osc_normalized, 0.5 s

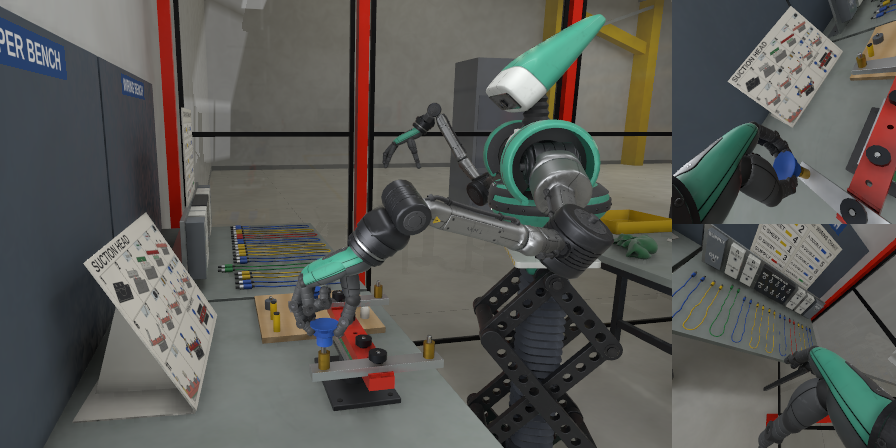R 377 -480 304, 0 0 -100, 100 0 0, 96, tips 15 -12 123, 21 106 124, 4 106 125, -13 107 122, -28 104 102. L 422 662 161, 6 3 -100, -99 12 -6, 26, tips 16 -26 123, 24 -67 125, 6 -66 125, -10 -42 56, -22 -41 51. Base. Camera 279 1348 463, 18 -96 -20, -98 -18 1

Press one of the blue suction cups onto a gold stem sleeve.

[0.000, 0.000, 0.000, 0.000, 0.000, 0.000, -1.00, 0.000, 0.000, 0.000, 0.000, 0.000, 0.000, 0.000, 0.000, 0.000, 0.000, 0.000, 0.000, 0.000, 0.000, 0.000, 0.001, 0.000, -0.040, 0.000, 0.000, 0.000, 0.78, 0.000, 0.000, 0.000, 0.000, 0.000, 0.000, 0.000, 0.000, 0.000, 0.000, 0.000, 0.000, 0.000, 0.000, 0.000, 0.000, 0.000, 0.000]
